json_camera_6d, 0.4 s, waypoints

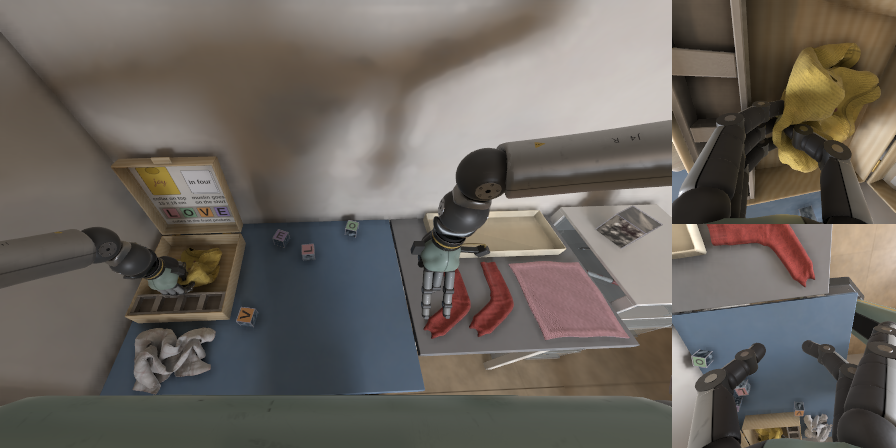R 216 121 611, 0 62 79, 0 79 -62, 42, tips 0 -31 145, 23 99 132, 0 29 146, -23 101 131. L -477 181 792, -1 43 90, -4 -90 43, 0, tips 0 7 143, 23 -6 144, 0 -11 147, -23 -6 145. Base. Head 0 52. Camera 1618, 0 -61 -79
{"right": {"position": [0.216, 0.121, 0.611], "rotation": [1.000, -0.001, -0.002, -0.001, 0.786, -0.618], "gripper": 0.042, "thumb": [0.000, -0.031, 0.145], "index": [0.023, 0.099, 0.132], "middle": [0.000, 0.029, 0.146], "ring": [-0.023, 0.101, 0.131]}, "left": {"position": [-0.477, 0.181, 0.792], "rotation": [-0.999, 0.035, -0.026, -0.043, -0.902, 0.429], "gripper": 0.000, "thumb": [0.000, 0.007, 0.143], "index": [0.023, -0.006, 0.144], "middle": [0.000, -0.011, 0.147], "ring": [-0.023, -0.006, 0.145]}, "base": [0.000, 0.000, 0.000], "head": [0.000, 0.909]}

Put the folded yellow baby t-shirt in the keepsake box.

{"right": {"position": [0.216, 0.121, 0.611], "rotation": [1.000, -0.001, -0.005, -0.003, 0.787, -0.616], "gripper": 0.042, "thumb": [0.000, -0.030, 0.144], "index": [0.023, 0.103, 0.129], "middle": [0.000, 0.029, 0.146], "ring": [-0.023, 0.102, 0.129]}, "left": {"position": [-0.477, 0.184, 0.792], "rotation": [-0.999, 0.034, -0.025, -0.042, -0.903, 0.427], "gripper": 0.000, "thumb": [0.000, 0.000, 0.140], "index": [0.023, -0.005, 0.144], "middle": [0.000, -0.005, 0.144], "ring": [-0.023, -0.007, 0.144]}, "base": [0.000, 0.000, 0.000], "head": [0.000, 0.910]}
